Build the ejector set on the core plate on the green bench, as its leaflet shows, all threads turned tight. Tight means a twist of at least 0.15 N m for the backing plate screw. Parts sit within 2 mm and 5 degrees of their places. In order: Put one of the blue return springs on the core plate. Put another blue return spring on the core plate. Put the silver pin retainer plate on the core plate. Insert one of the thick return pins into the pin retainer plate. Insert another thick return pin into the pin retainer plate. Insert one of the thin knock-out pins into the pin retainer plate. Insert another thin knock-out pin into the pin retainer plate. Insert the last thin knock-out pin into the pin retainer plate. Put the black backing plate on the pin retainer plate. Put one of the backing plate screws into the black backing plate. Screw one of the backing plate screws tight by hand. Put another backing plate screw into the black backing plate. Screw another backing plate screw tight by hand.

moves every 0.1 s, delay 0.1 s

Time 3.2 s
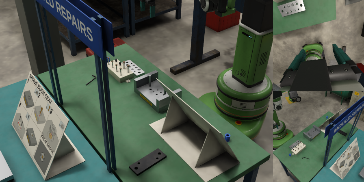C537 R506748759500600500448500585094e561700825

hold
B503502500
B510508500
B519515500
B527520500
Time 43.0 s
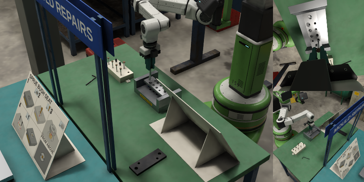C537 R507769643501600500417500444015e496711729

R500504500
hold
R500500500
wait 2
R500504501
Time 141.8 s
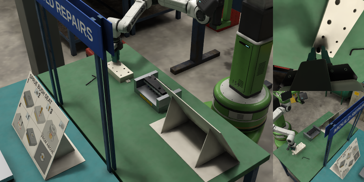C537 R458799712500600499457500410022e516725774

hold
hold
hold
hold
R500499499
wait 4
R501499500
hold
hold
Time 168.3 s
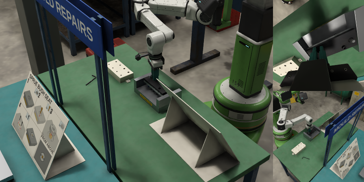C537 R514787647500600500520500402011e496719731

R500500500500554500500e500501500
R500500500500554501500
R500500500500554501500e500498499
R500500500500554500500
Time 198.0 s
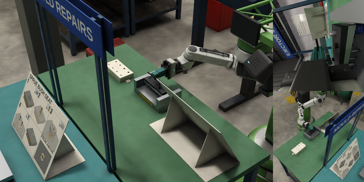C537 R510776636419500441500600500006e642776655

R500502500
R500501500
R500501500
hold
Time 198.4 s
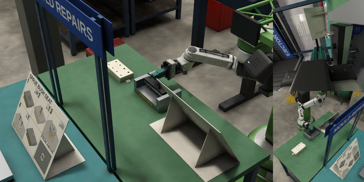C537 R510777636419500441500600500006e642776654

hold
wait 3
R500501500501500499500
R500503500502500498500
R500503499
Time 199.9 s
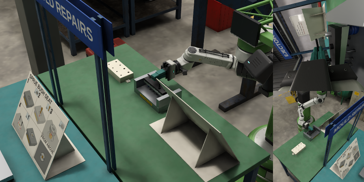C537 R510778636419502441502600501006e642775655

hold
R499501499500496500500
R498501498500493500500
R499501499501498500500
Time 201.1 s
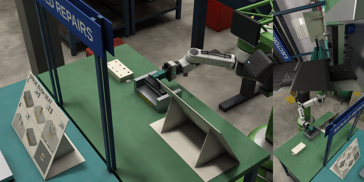C537 R511779637416503446502600502006e645775654

R501500501500503500500
R503500502500506500500
R504500502500508500500
R504500502500509500500
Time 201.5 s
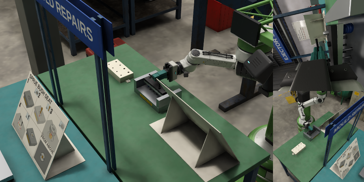C537 R511779637414503449502600501006e647774654

R504500502500509500500
R504500502500508500500
R504500502500508500500
R504500502500507499500
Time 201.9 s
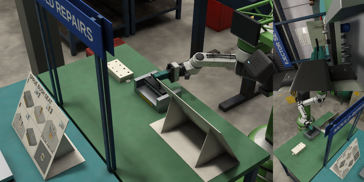C537 R513779638407502462502600501006e652769654

R504500502
hold
R502500501500500500500
hold
R502500501500499500500
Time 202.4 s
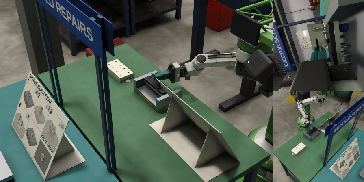C537 R513779638406503467502600501006e653764657

R499500499500495500500
R497499498500492500500
R497498498500493500500
R498496499500496500500
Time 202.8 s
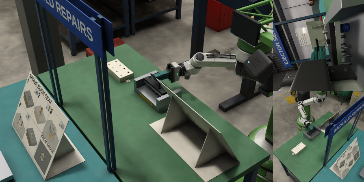C537 R512779638408503460502600502006e652769655

R499494500
R499492500
R500494499
R500497500
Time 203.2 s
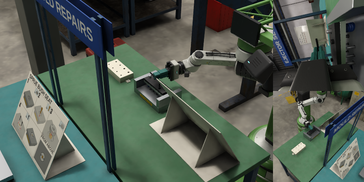C537 R512776638409503458502600502006e651769655

R500499500
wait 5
R500500499
hold
R500500500
hold
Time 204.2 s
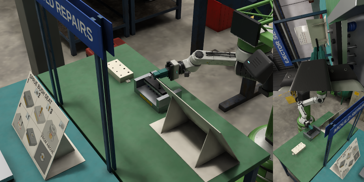C537 R512776637409503458502600502006e651768656

R500499500
R500492499500498499500
R500485499502496497500
R499486497506489491500
R499492495509483485500e476451530
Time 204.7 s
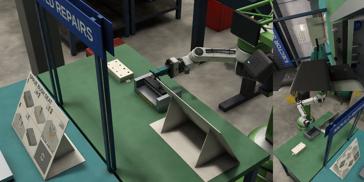C537 R512772637412507454506600504006e650765658

R498499494512479482500
R499503494515477482500
R500504495517477483500
R501504497518478485500
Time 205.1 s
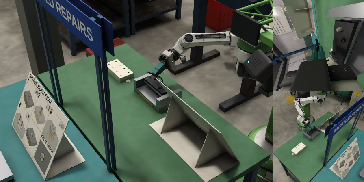C537 R511772635436539434527592528006e637745670

R500504498519478487500e455457511
R500504498520477488500
R500503499521477489500
R500503500522478491500
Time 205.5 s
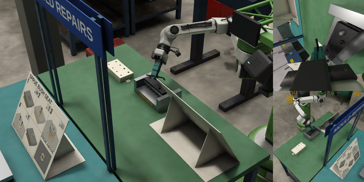C537 R511774634469568433528574562006e617727675

R499503501523478494500
R498503502523477496500e462468492
R498502503523477498500
R497502503522477500500
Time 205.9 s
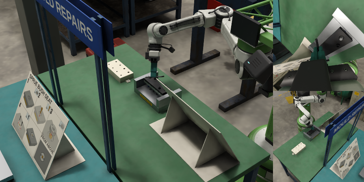C537 R511775634496589454507546589006e600713673

R496501502521476502500
R495500502521475503500e479479490
R494500502520475505500e484480491
R493500502517475506500
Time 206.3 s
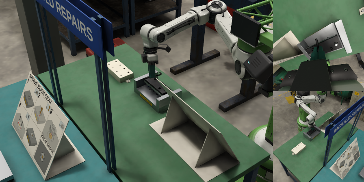C537 R509775635504599485472516595006e589704669

R494500501511479505500
R496499500505486503500
R498499500502493501500
hold
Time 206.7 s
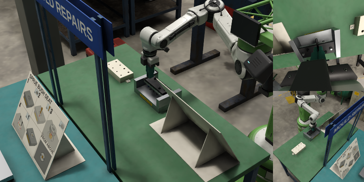C537 R507776636500600500447501585006e585701668

hold
R501500500
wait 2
B501497500
B504488500
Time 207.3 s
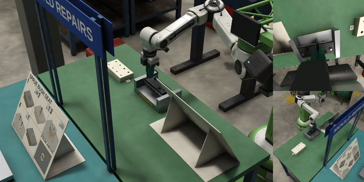C537 R507776636500600500446500584006e585701668

B507475500
B510463500
B513455500
B515448501
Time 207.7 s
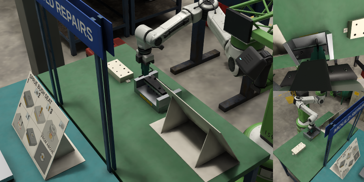C537 R499776643500600500447500585006e577701675

B515444501
B515445500
B514449500
B512456500
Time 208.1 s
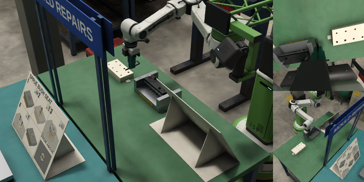C537 R481776660500600500446500584006e559701692

B510466500
B506478500
hold
hold
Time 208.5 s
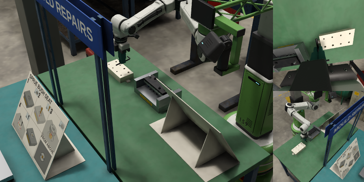C537 R470776671501600500446500584006e548701703

hold
hold
hold
R499500500 B500500500
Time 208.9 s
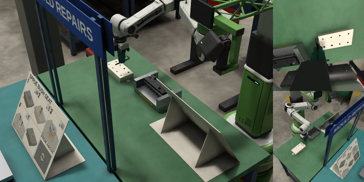C537 R469776672500600500446500584006e548701703

R492505501500498500500
R483511501500496500500
R470519502500493500500
R459525503500490501500
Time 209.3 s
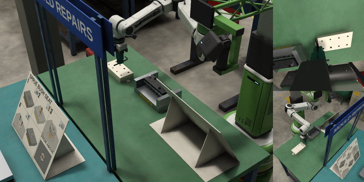C537 R466778672501600500444501583006e544703703

R454529503500488501500e461524485
R453529503501488501500
R453530503501488501500
R453530504501489501500
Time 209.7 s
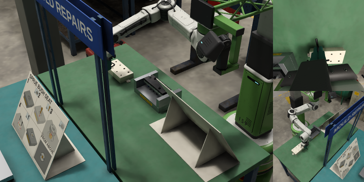C537 R447790673501600500431501573006e528714697

R454528504500489501500
R458527503500489501500
R469525502501492501500e473520473
R481522501501496501500e484512481
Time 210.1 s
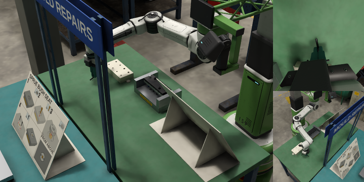C537 R428802675501600499420501560006e512726685

R491515501e491509490
R497509501500499501500
R500505500
hold
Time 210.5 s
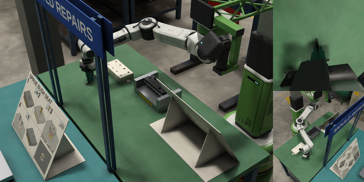C537 R423809675500600500418500557006e507731680

hold
hold
R501502500501500499510
hold
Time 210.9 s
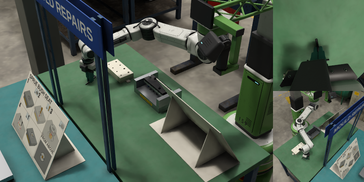C537 R423810676499600500418500557006e507731680

hold
hold
hold
hold
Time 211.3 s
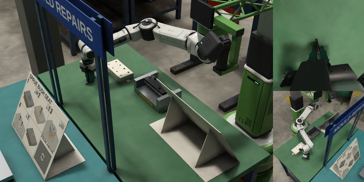C537 R423810676500600500418500557016e507731680

R500496500
R500489500
R502477499
R506466498
R512459496500500500524
